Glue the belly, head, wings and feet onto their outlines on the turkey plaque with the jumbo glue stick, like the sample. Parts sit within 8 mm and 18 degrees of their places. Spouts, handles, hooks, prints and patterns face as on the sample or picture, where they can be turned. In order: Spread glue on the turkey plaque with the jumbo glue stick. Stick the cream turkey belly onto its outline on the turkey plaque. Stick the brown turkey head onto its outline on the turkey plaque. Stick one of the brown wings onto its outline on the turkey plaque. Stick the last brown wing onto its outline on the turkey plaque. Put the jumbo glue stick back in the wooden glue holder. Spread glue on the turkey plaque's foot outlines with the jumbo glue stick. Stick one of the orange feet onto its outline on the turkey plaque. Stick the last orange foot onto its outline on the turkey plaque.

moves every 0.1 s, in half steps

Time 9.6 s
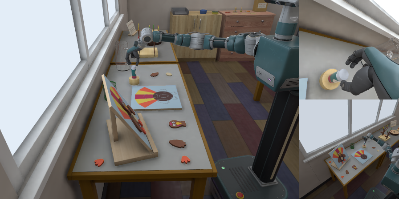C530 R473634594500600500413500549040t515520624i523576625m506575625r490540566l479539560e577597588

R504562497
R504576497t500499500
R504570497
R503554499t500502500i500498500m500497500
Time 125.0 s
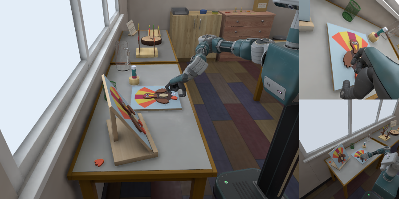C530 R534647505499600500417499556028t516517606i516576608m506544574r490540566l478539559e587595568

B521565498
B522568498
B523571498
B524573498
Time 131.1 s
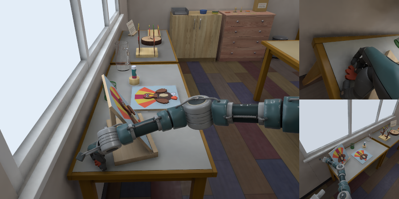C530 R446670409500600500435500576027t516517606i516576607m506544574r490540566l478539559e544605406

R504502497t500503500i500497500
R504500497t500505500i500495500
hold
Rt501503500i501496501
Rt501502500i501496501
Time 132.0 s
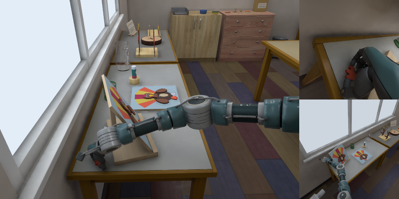C530 R446669409500600500435500576020t516522606i517570607m506544572r490540564l479539558e544605407

R513446469t501507498i501494498m500500497r500500497
R533446429m500500497r500500497l500500498e505478518
R556456396i500493498m500500497r500500497l500500498e506482519
R586470393m500500497r500500497l500500498
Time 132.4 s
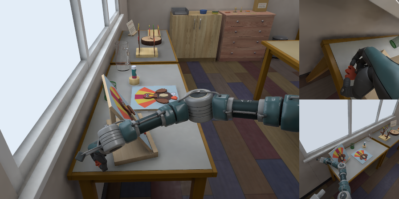C530 R450660399500600500435500576019t517523606i517570607m506544569r490540561l479540555e546601411

R610474412
R633478443498496499500i501493498m500500497r500501497l500501498
R642478465498490499500e557490575
R647480486499474497500m500500497l500501498e572482585
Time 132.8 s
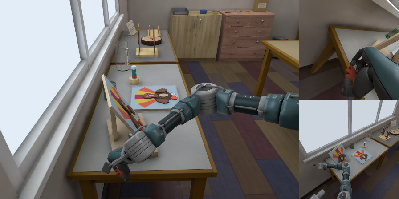C530 R476654383499600500433499574019t517523606i517570607m506544565r490541558l479540553e554600423

R646478494499458497500e586476587
R642476501499438497500m500501498r499501499l500501499
R632476507499422497500
R620478519499410497500
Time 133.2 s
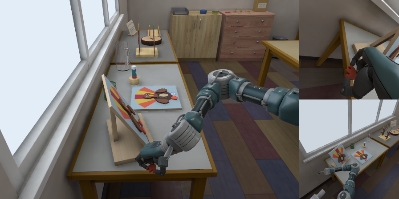C530 R504650383499600500410499543020t517523606i517570608m506545563r490541556l478541551e575594441

R606480530499406497500t499505499r500502499
R583484541499412497500
R561490548499420497500
R545494553498428499500
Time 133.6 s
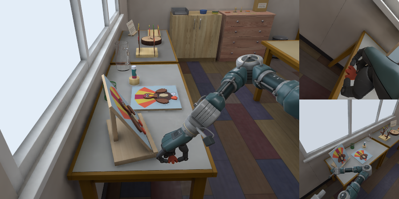C530 R521647391501600501401501484020t516523607i517570608m506545563r490543556l478542551e603584452

R533496559497436501500e588470507
R524498565497442501500e565482503
R517498566498446499500
R513500573498446499500
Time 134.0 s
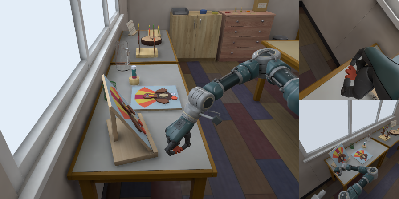C530 R526647402500600500414500449020t516523607i517570608m506545563r490543556l478542551e617580453

R509504580500444500500
R506506588499442502500
R502508599500436500500
R498510617498430499500
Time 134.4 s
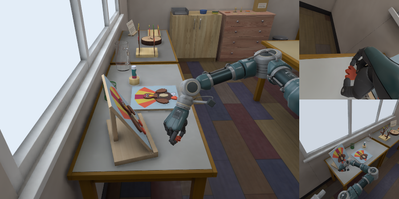C530 R528648422500600500444500417020t516523607i517570608m506545563r490543556l478542551e617581453

R494510631498426499500
R489510635500426500500
R490510615500438500500
R492508589500452500500
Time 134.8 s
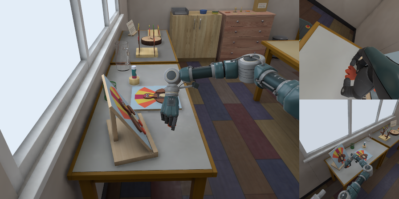C530 R526650445500600499484499401020t516523607i517570608m506545562r490543556l478542551e601585452

R497504552503470499500
R501500521
R504500502503496499500
hold
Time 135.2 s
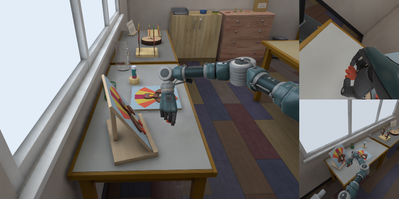C530 R525651455500600499501499400020t516523607i517570608m506545562r490543556l478542551e594587450

hold
B500499500
B499496500
B497491500
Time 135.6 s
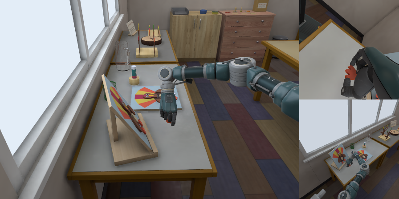C530 R525651455500600500502500400020t516523607i517570608m506545562r490543556l478542551e594587450

B496485500
B494480500
B493474500
B491469500
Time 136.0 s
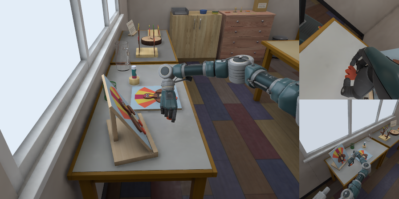C530 R526651462500600500502500400020t516523607i517570608m506545562r490543556l478542551e595587458

B490465500
B488461500
B487458500
B487455500
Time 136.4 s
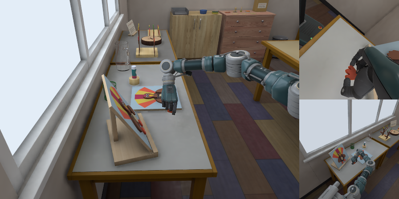C530 R528651479500600500502500400020t516523607i517570608m506545562r490543556l478542551e597587474

B487452500
B486450500
R501498498 B485449500
B485449500
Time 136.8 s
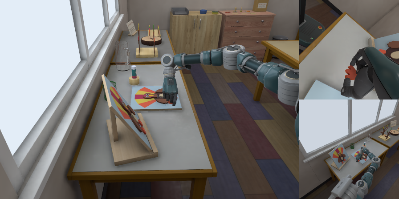C530 R531651499500600500502500400020t516523607i517570608m506545562r490543556l478542551e600587494

B485448500
B485449500
B485451500
B486453500
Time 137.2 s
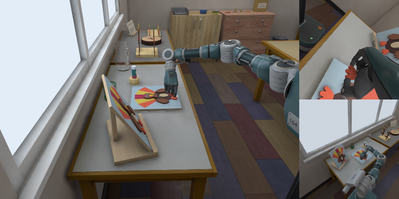C530 R533651518500600500502500400020t516523607i517570608m506545562r490543556l478542551e603587515

B487455500
B488458500
B489462500
B491467500
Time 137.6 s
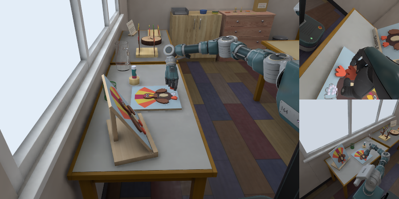C530 R536651537500600499501499400020t516523607i517570608m506545562r490543556l478542551e605587533

B492471500
B493476500
B494481500
B496487500
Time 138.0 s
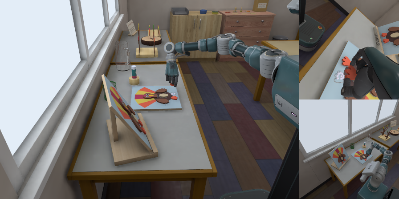C530 R537651549500600499502499400020t516523607i517570608m506545562r490543556l478542551e606587544

B498493499
hold
hold
hold
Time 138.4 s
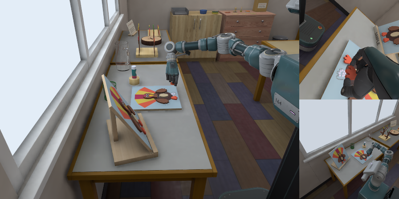C530 R538651551500600500501500400020t516523607i517570608m506545562r490543556l478542551e607587546

hold
hold
R502514492
R501530485
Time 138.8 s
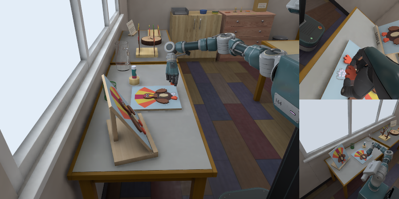C530 R538652551500600500501500400020t516523607i517570608m506545562r490543556l478542551e607587546

R500544482
R500542487
R500528491
hold
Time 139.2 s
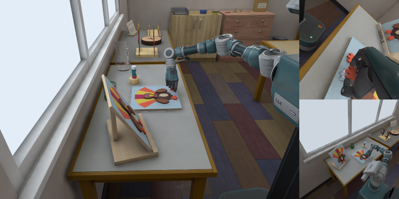C530 R537659548500600500501500400020t516523607i517570608m506545562r490543556l478542551e605589545

hold
hold
hold
R503514499502498501500
R504528500
